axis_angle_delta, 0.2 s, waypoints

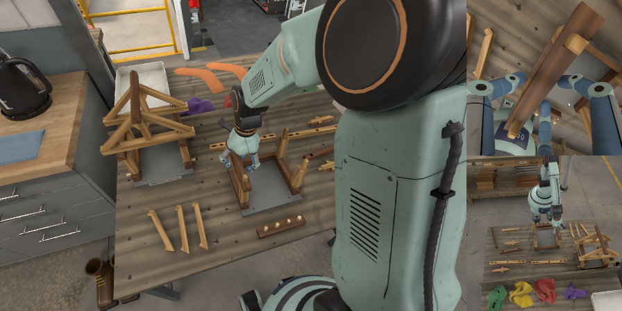R 419 47 961, 0 6 -100, 1 -100 -6, 47, tips 0 -37 147, 24 16 145, -25 16 146. Base. Head -17 53. Camera 43 188 1526, 58 -18 -80, -30 -96 0

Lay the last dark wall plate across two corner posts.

position: 0.0 0.0 0.0; gripper: 5.1; thumb: 0.0 0.3 0.0; index: 0.3 0.1 0.0; middle: -0.3 0.1 0.0
base: 0.0 0.0 0.0
head: 0.1 0.0
